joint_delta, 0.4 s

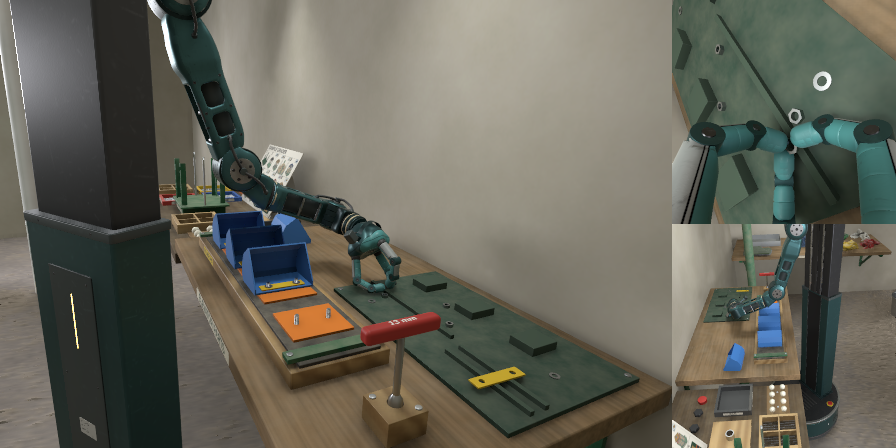R joints 34 12 59 -87 -77 -71, 282 -382 870, -25 -63 -73, 28 68 -68, 8, tips 0 -6 135, 13 8 136, -13 7 136. Torso joints 805. Base. Camera -544 -682 1242, 85 45 -26, 48 -88 4

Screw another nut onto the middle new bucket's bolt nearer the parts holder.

R501493527506498483492t500502500i496497498m504497498 B500500500
